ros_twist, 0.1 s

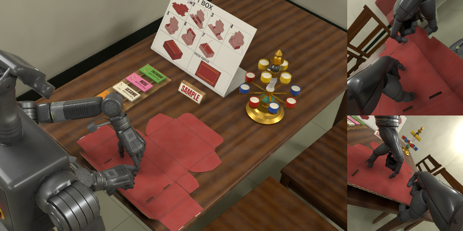R 324 -33 44, 34 -6 -94, 92 -17 34, 31, tips 15 15 108, 16 77 107, 7 43 75, -10 40 66, -21 39 60. L 413 46 18, 1 1 -100, 1 100 1, 46, tips 15 -5 124, 15 -88 126, 6 -44 74, -10 -40 66, -21 -39 59. Base. Camera -335 -858 1468, 51 48 -72, 72 -69 5

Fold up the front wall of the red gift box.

right_twist: {linear: {x: 0.120, y: 0.002, z: 0.019}, angular: {x: 0.05, y: 0.18, z: 0.02}}
right_gripper: {position: 0.028}
right_thumb: {thumb_x: 0.000, thumb_y: 0.000, thumb_z: 0.000}
right_index: {index_x: 0.000, index_y: 0.000, index_z: 0.000}
right_middle: {middle_x: 0.000, middle_y: 0.000, middle_z: 0.000}
right_ring: {ring_x: 0.000, ring_y: 0.000, ring_z: 0.000}
right_little: {little_x: 0.000, little_y: 0.000, little_z: 0.000}
left_twist: {linear: {x: 0.000, y: 0.000, z: 0.000}, angular: {x: 0.00, y: 0.00, z: 0.00}}
left_gripper: {position: 0.049}
left_thumb: {thumb_x: 0.000, thumb_y: 0.000, thumb_z: 0.000}
left_index: {index_x: 0.000, index_y: 0.000, index_z: 0.000}
left_middle: {middle_x: 0.000, middle_y: 0.000, middle_z: 0.000}
left_ring: {ring_x: 0.000, ring_y: 0.000, ring_z: 0.000}
left_little: {little_x: 0.000, little_y: 0.000, little_z: 0.000}
cmd_vel: {linear: {x: 0.000, y: 0.000}, angular: {z: 0.00}}
